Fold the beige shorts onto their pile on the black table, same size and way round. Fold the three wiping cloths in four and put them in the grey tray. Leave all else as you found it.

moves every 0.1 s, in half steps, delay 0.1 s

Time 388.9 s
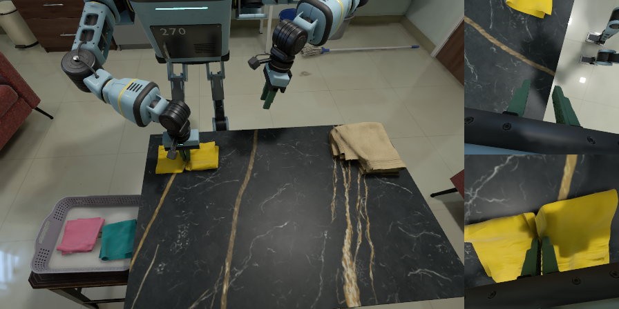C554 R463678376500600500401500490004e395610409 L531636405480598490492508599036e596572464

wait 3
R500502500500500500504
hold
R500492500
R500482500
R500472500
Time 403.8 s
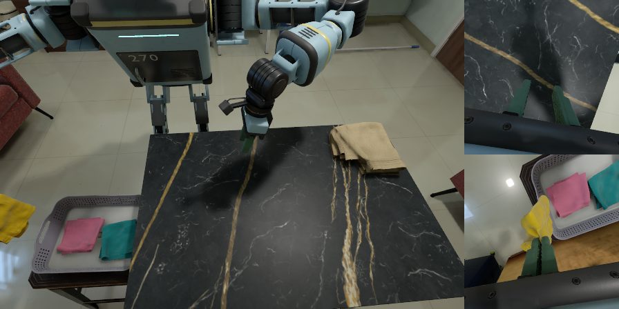C554 R331668320500600500600500494003e314600394 L512636361480598490492508599036e578571419

R482536498498478502500
R486536498500482502500
R490538497500490504500
R492540499499498504500
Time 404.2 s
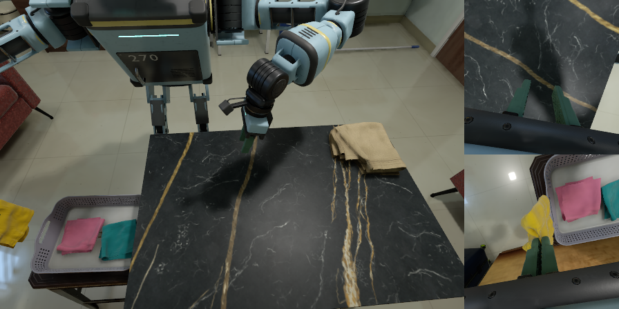C554 R328676320499600500600501507003e315603393 L512636361480598490492508599036e578571419

R494538501499500504500
R494536501499500506500
R498532498499500506500
R502524498499500506500
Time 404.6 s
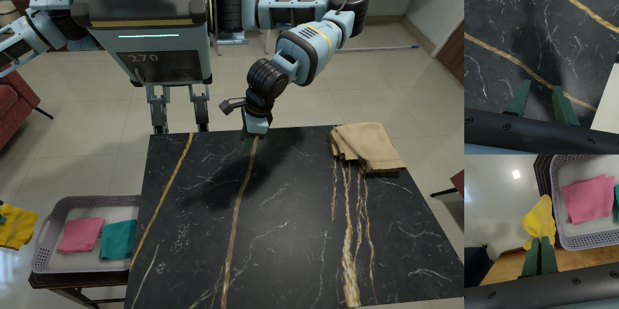C554 R327684320495600499600505507003e316606393 L512636361480598490492508599036e578571419

R508520501499500508500
R514516502499500510500
R523512503499500510500
R529510502499500508500
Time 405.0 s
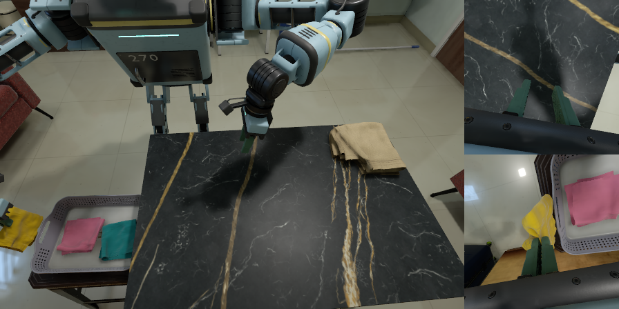C554 R329688320488599499599512507003e318607391 L512636361480598490492508599036e578571419

R532510502501500508500e512498486
R533512504501500510500
R531510502499500510500
R529512502499500510500
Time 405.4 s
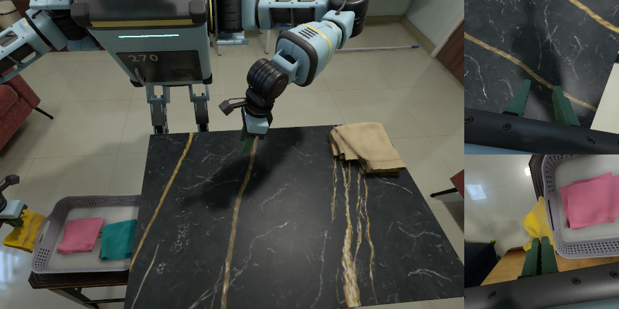C554 R336690321482598498598519507003e321607388 L512636361480598490492508599036e578571419

R527514503499500508500
R525516503499500508500
R525516503499500510500
R523514503501500510500
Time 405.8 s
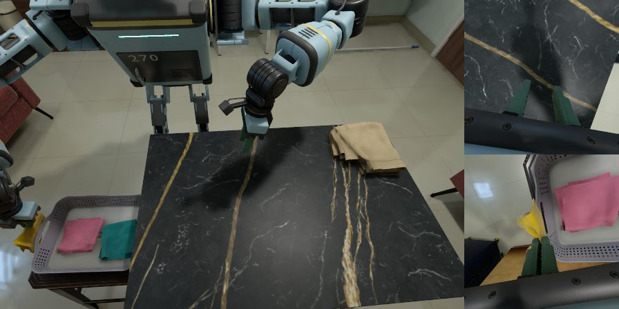C554 R342693321475597498597525507003e324609386 L512636361480598490492508599036e578571419

R514510502
hold
hold
hold
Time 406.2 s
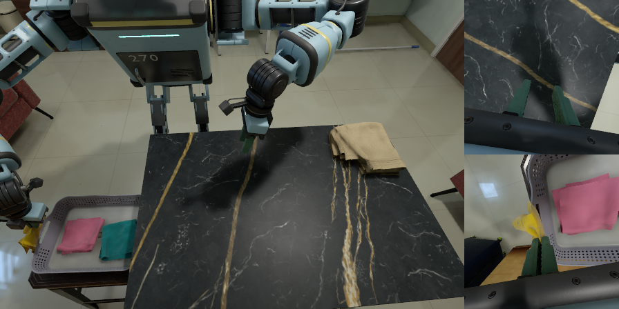C554 R344694321473596498596527507003e326610385 L512636361480598490492508599036e578571419

hold
R510506501499500504500
R518514502499500508500
R522518501499500510500
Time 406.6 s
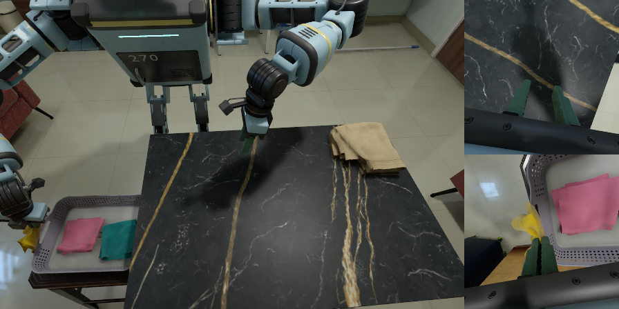C554 R346696322470595498595530507003e327611384 L512636361480598490492508599036e578571419

R522516501499500510500
R522516501499500508500
R520516501499500508500
R521518503499500508500
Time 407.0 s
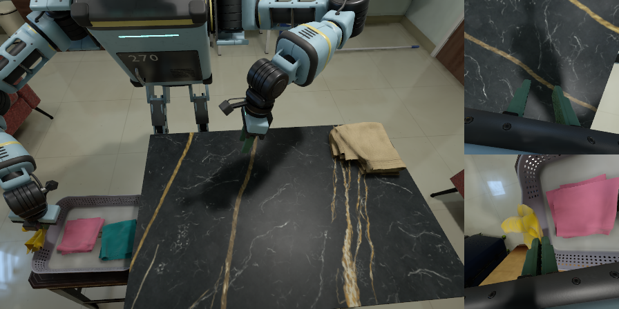C554 R350699322464593497593536506003e332613381 L512636361480598490492508599036e578571419

R521518503499500508500
R520518501501500506500
R520518501501500506500
R520518501499500506500
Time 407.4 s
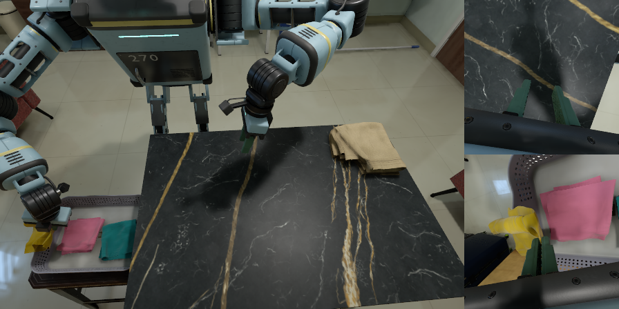C554 R355703322459591497591541506003e337616379 L512636361480598490492508599036e578571419

R520518501499500506500
R518516502501500506500
R521518503501500506500
R519518504499500506500
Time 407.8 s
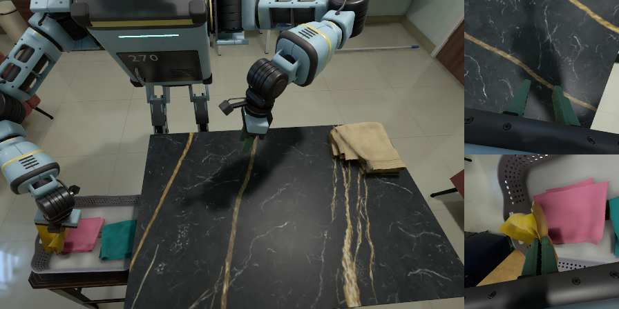C554 R359707323455589497589545506003e342619377 L512636361480598490492508599036e578571419

R520518501499500506500
R518516502
R518516502500500504500
R518516502
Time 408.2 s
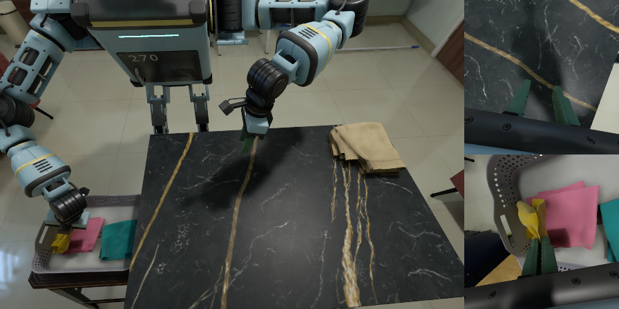C554 R363710323452588496588548506003e347622376 L512636361480598490492508599036e578571419

R520516501499500504500
R518516502499500504500
R516516502500500504500
R518516502500500504500
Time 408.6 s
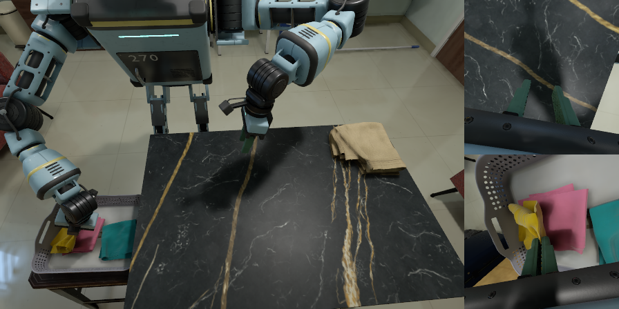C554 R367714323450586496586550506003e352625375 L512636361480598490492508599036e578571419

R518514502
R519514504500500504500
R516514502
R516512502
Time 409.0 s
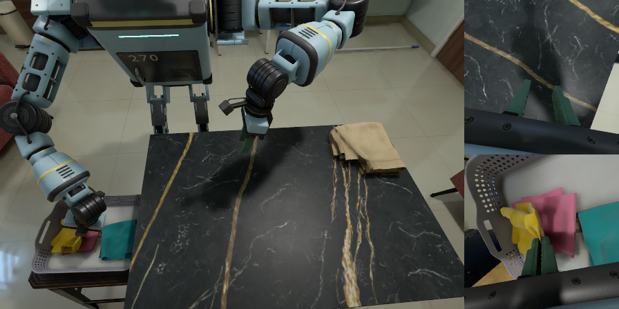C554 R371717324447585496585553506003e358627374 L512636361480598490492508599036e578571419

R514510500498500502500
R514510502
R512510502500500504500
R508506501
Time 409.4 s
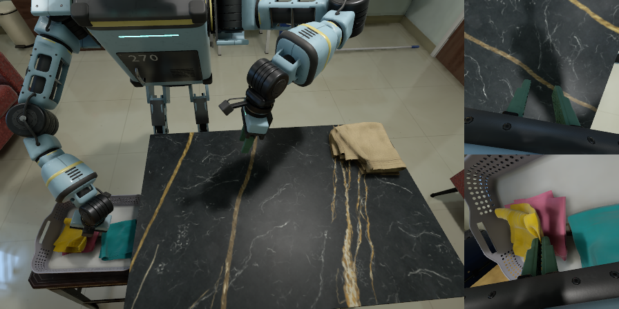C554 R374719324446584496584554505003e362629374 L512636361480598490492508599036e578571419

R504504500
R502502500
hold
hold
R502500500
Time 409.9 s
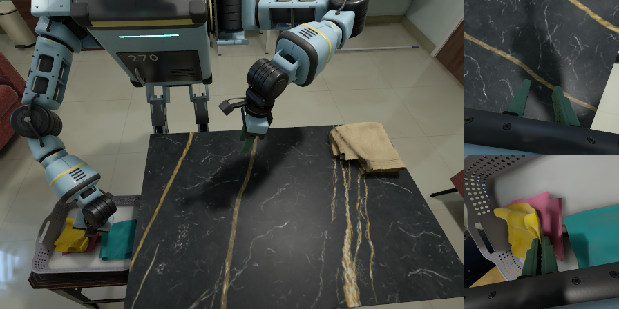C554 R374720324446584496584554506003e363629374 L512636361480598490492508599036e578571419

R504502500
R506504501
R504504501498498500510
R502502500498498500507
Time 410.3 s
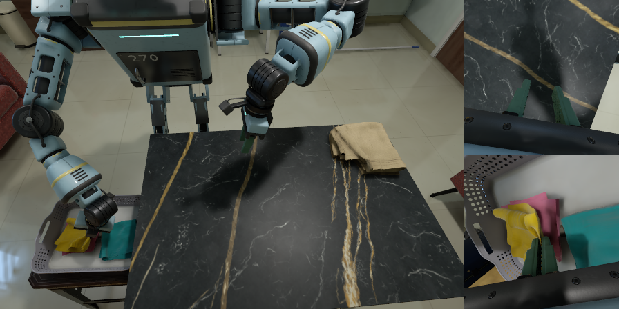C554 R376720324446584495584555506010e364630374 L512636361480598490492508599036e578571419

R500500500
hold
R500498500500500500510
hold
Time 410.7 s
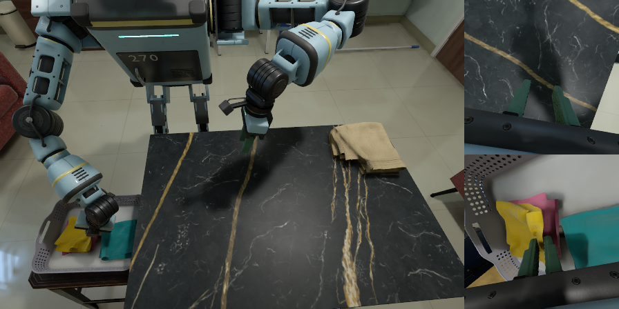C554 R376720324446584494584555506013e364630374 L512636361480598490492508599036e578571419

hold
R502500500
hold
R504498501500500498500
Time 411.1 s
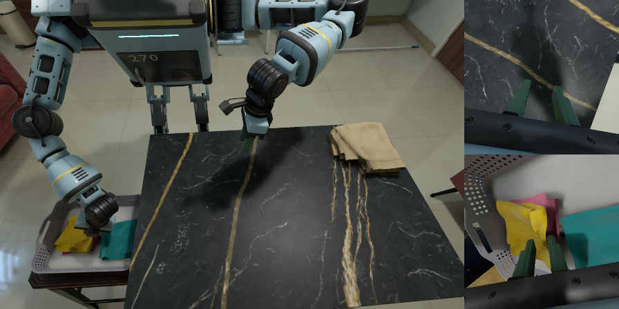C554 R376720324446584494584555506020e364630374 L512636361480598490492508599036e578571419

R508498501500502498503
R514496500501500496500
R520494501501500496500
R520490501500500496500
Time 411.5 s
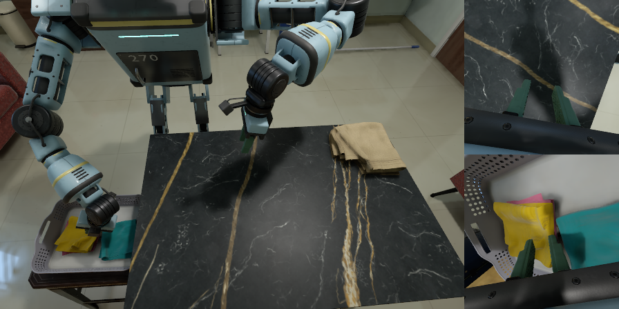C554 R378719324448585495585552506023e364629374 L512636361480598490492508599036e578571419

R522490501501500494503
R520488501501500490500
R520484501500500486500
R516478500500500486500
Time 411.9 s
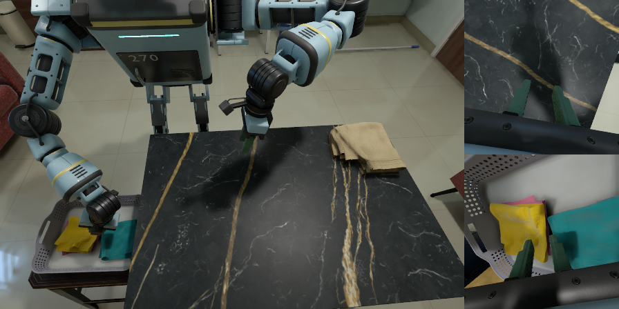C554 R383717325454589495588546506026e362627374 L512636361480598490492508599036e578571419

R514474500500500488500
R510472501502500486500
R504470500502500484504
R502466498502500484500
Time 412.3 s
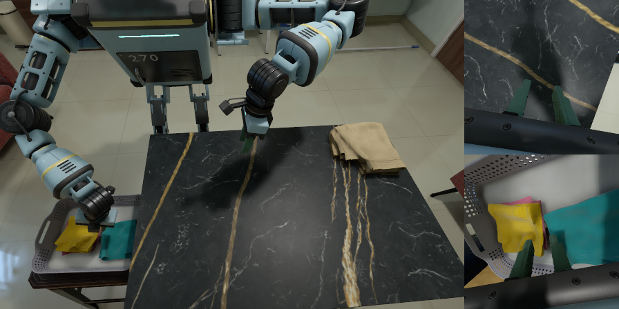C554 R385711325464593496593536506031e355624373 L512636361480598490492508599036e578571419

R502462500502500484500
R500458500502500482500
R496454499502500482500
R494450499502500484500
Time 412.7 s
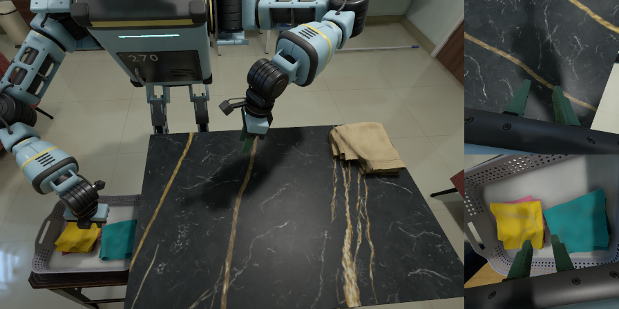C554 R385702325476597498597524507030e346619375 L512636361480598490492508599036e578571419

R492450499500500484503
R492458499500500486500
R492472499501500492500
R496486500
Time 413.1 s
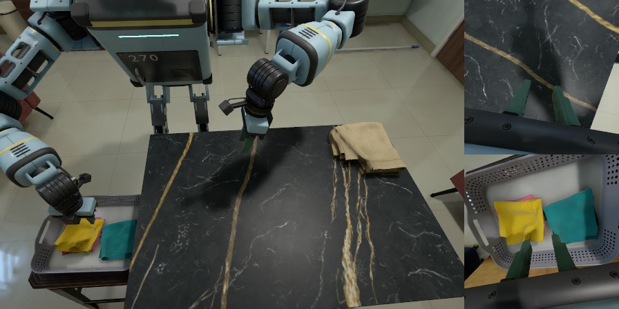C554 R384693325486599498599514507033e339615377 L512636361480598490492508599036e578571419

hold
R500500500
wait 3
R500494500500500498503 L500500500500500500503
R502484502500500498509 L500500500500500500508
